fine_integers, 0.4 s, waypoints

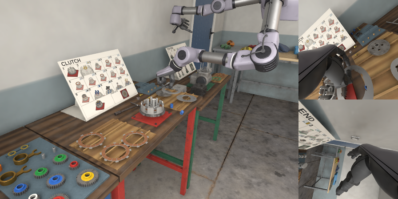R 643 -365 338, -59 -67 -45, 68 -71 16, 96, tips 15 -12 123, 26 105 124, 5 106 125, -16 106 122, -40 102 103. L 427 438 110, 3 -1 -100, -100 0 -3, 3, tips 14 -32 109, 22 -55 110, 5 -44 63, -12 -42 56, -28 -39 51. Base. Camera -47 1349 492, 48 -78 -40, -84 -54 2
64252,-36461,33820,21788,7521,-12373,9600,1503,-1207,12306,2592,10544,12443,500,10635,12532,-1610,10619,12174,-3972,10202,10318,42678,43814,11042,-22139,22063,-462,335,1441,-3159,10894,2160,-5542,11004,500,-4446,6312,-1170,-4213,5632,-2755,-3925,5094,0,0,0

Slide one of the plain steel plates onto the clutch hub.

64261,-36473,33833,21784,7517,-12374,9600,1499,-1201,12307,2592,10539,12445,500,10631,12533,-1610,10615,12175,-3972,10200,10320,45797,57799,12428,-26697,15571,-662,0,1675,-4271,10347,2064,-4565,10446,500,-4448,6303,-1159,-4217,5624,-2732,-3933,5087,2,16,0
